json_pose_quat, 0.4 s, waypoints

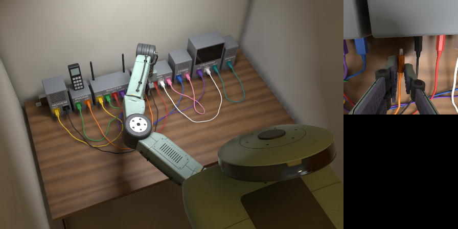R 864 29 869, 3 -1 -100, -5 -100 1, 10. Base. Camera -150 410 2123, 54 -28 -79, -39 -92 6
{"arm": {"position": [0.864, 0.029, 0.869], "rotation": [0.003, 1.000, -0.025, 0.016], "gripper": 0.010}, "base": [0.000, 0.000, 0.000]}

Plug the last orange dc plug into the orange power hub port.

{"arm": {"position": [0.871, 0.033, 0.857], "rotation": [-0.001, 1.000, -0.002, 0.019], "gripper": 0.000}}
